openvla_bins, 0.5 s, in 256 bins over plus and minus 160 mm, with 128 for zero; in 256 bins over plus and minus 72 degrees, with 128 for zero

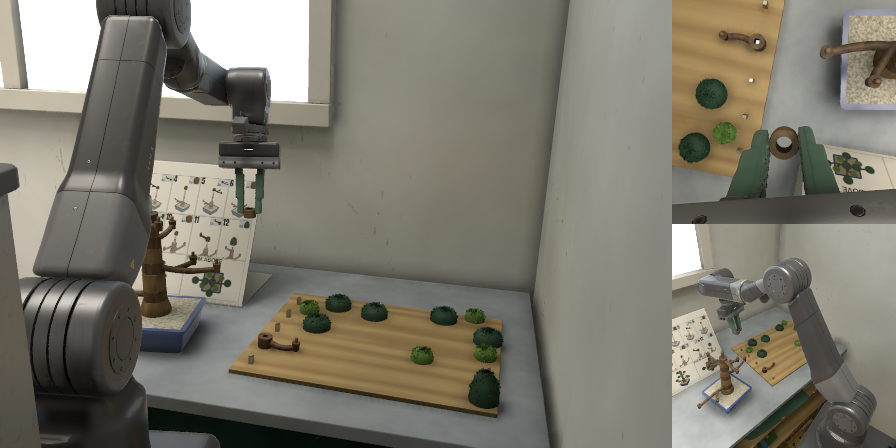R -163 -31 1192, -2 100 4, -100 -2 -2, 22. Base. Camera 555, 2 -96 -29

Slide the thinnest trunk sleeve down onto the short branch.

53 90 86 128 128 128 37 128 128 128
